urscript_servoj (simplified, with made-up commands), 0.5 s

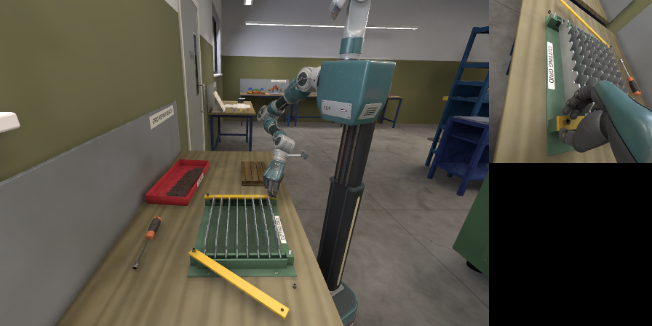R joints 3 57 -63 133 -3 -56 49, 280 -89 59, 1 -3 -100, 85 52 -1, 21, tips 15 29 124, 24 64 125, 6 65 125, -10 40 64, -22 40 57. Torso joints 878. Base. Camera 841 584 553, -47 -79 -38, -86 51 2
servoj([0.0590, 0.9868, -1.1060, 2.3176, -0.0493, -0.9698, 0.8531])
rq_move(200)
set_thumb([0.015, 0.029, 0.124])
set_index([0.024, 0.064, 0.125])
set_middle([0.006, 0.065, 0.125])
set_ring([-0.010, 0.040, 0.064])
set_little([-0.022, 0.040, 0.057])
set_torso([0.878])
set_base([0.000, 0.000, 0.0000])

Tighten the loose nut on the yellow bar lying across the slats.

servoj([0.6776, 1.1014, -1.5609, 2.1682, 0.9421, -0.5785, -0.3250])
rq_move(199)
set_thumb([0.015, 0.029, 0.125])
set_ring([-0.010, 0.040, 0.066])
set_little([-0.021, 0.039, 0.060])
set_base([0.000, 0.000, -0.0001])
